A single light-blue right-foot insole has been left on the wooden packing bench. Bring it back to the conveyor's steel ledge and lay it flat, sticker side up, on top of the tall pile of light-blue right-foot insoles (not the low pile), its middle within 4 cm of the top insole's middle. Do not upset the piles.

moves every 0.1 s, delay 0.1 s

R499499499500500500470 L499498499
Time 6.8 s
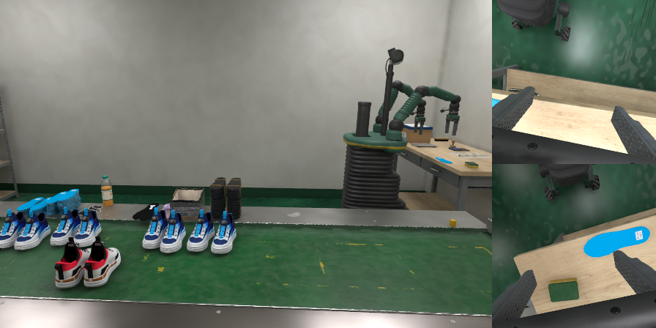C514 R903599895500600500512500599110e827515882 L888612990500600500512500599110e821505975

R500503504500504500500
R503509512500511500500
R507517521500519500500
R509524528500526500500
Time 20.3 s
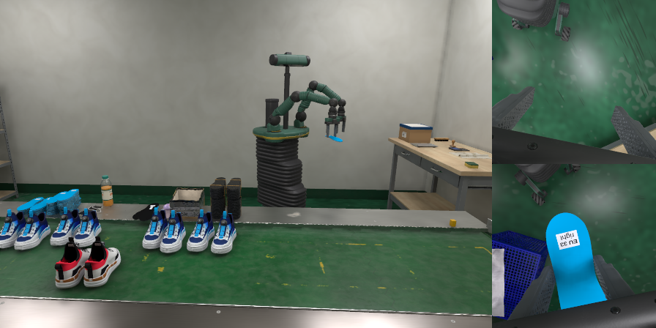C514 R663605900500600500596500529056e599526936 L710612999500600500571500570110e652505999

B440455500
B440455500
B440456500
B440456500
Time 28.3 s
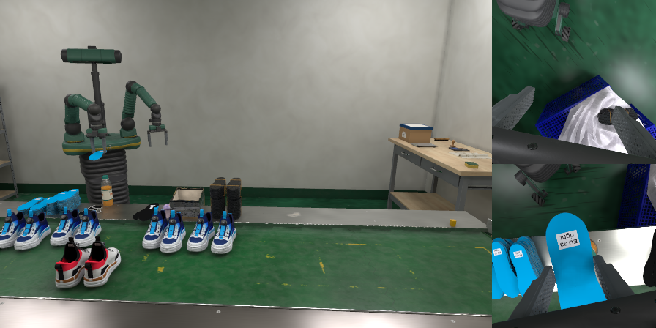C514 R265605749500600500600499509056e207526800 L332612842500600500584500554110e279505886

hold
hold
hold
hold
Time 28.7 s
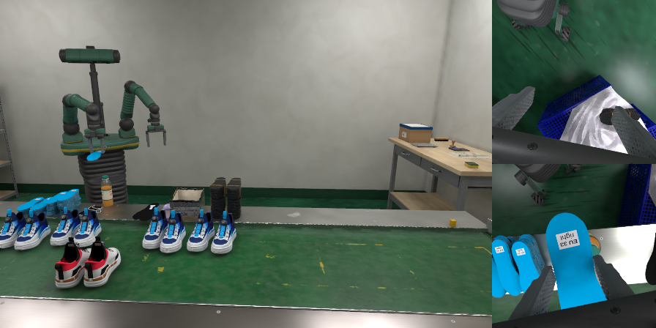C514 R263605747500600500600500509056e205526799 L331612841500600500584500554110e277505884

hold
hold
R496500500
R488504499
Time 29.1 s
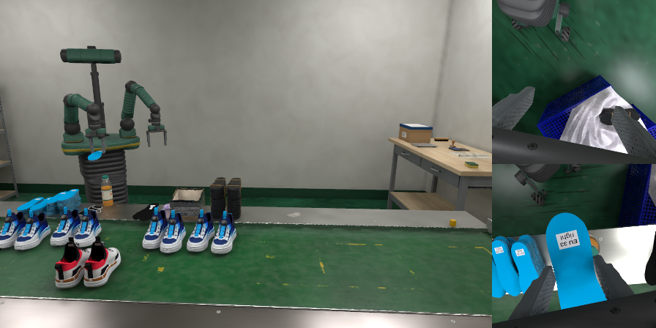C514 R264605748500600500600500509056e205526799 L332612841500600500584500554110e277505884

R477509497
R464514495
R455519494
R452521492500501500500
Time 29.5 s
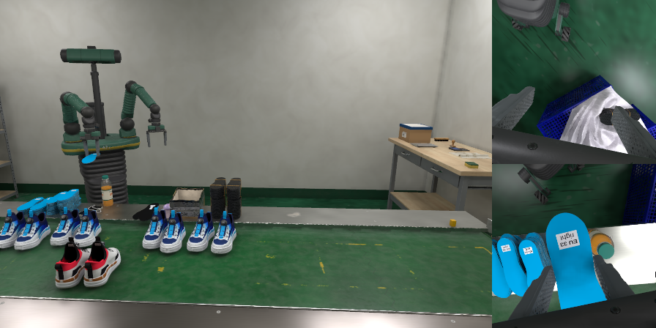C514 R253611746500600500600500509055e199523799 L332612841500600500584500554110e277505884

R451521492
R452521493
R453521493
R453522493
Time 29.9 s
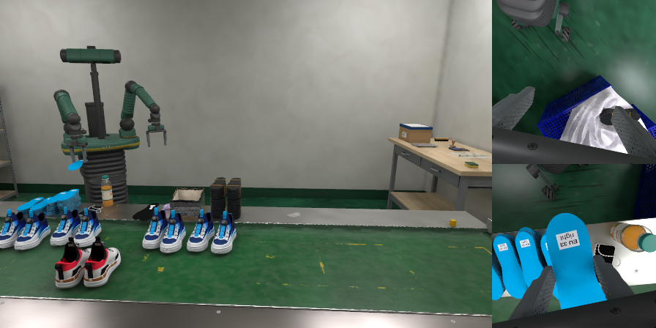C514 R233621742501600500600499508055e190520799 L331612841500600500584500554110e277505884

R453522493
R454524493
R457528494500501500500
R462534495e484512485
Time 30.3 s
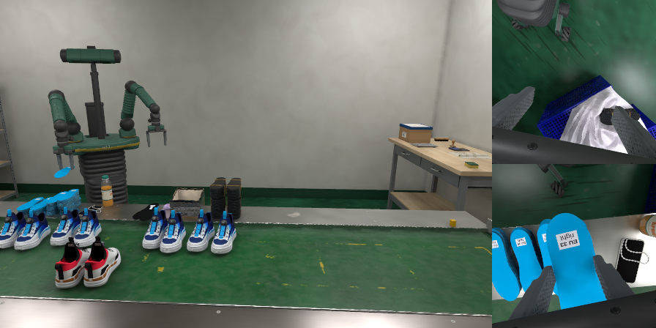C514 R213631739501600500600499508055e182520797 L331612841500600500584500554110e277505884

R467538495e487516482
R474543496e492520481
R481545497e497523480
R489543499e500524481
